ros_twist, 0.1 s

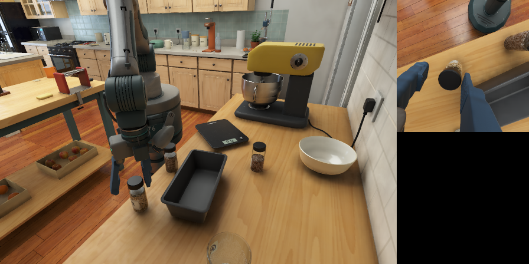R 621 -74 90, 0 0 -100, -15 99 0, 68. Camera 1089 -59 491, -83 25 -50, 31 95 -3

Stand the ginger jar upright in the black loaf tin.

twist: {linear: {x: 0.001, y: -0.010, z: -0.034}, angular: {x: 0.01, y: 0.03, z: 0.02}}
gripper: {position: 0.028}
